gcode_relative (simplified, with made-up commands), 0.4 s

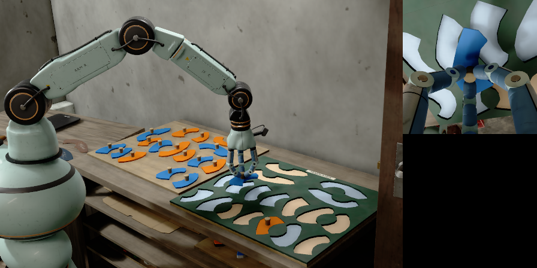R 453 -411 81, 0 1 -100, -68 -73 -1, 11, tips 0 -14 146, 12 7 146, -12 7 146. Base. Camera -696 -1478 817, 63 69 -36, 72 -69 -6

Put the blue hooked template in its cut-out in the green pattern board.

G91 G1 X14.2 Y-89.9 Z-8.1 A0.0 B0.0 C0.0 S0.0
